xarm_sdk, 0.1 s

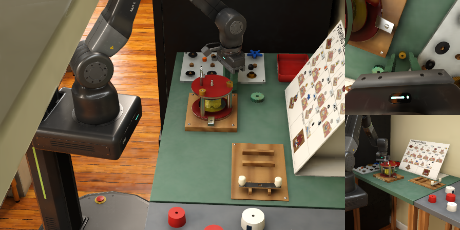R 455 214 19, 0 -1 -100, -64 77 -1, 35. Base. Camera 729 -1367 1041, -24 78 -58, 96 26 -4
arm.set_servo_cartesian([455.3, 214.4, 19.2, -179.7, -0.4, -140.5])
arm.set_gripper_position(267)
base.move(0.0, 0.0, 0.0)

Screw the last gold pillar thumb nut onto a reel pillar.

arm.set_servo_cartesian([455.5, 214.5, 7.4, -179.7, -0.3, -140.5])
base.move(-0.2, 0.1, 0.0)
